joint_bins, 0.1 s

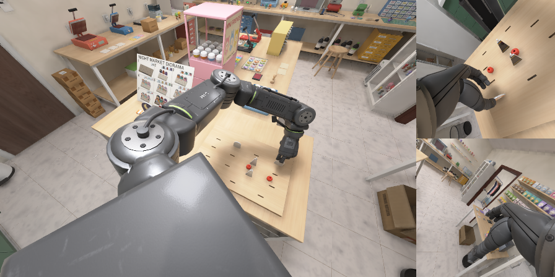R joints 12 103 14 123 78 -57 44, 481 -351 1312, 38 0 -92, 92 0 38, 81, tips 13 -10 103, 18 89 104, 3 90 105, -11 90 102, -24 88 86. L joints 79 34 -98 76 108 -72 -111, 531 147 937, 30 3 -95, 78 57 27, 30, tips 12 -18 104, 20 -61 105, 6 -61 105, -8 -33 55, -18 -32 50. Torso joints 812. Base. Head 57 54. Camera 94 60 1473, 32 50 -80, 84 -55 0

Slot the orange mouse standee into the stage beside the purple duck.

128 128 128 128 128 128 128 255 128 128 128 128 128 128 128 128 128 128 128 128 128 128 128 127 123 126 120 130 128 122 96 128 128 128 128 128 128 128 128 128 128 128 128 128 128 128 128 128 128 128 128 128
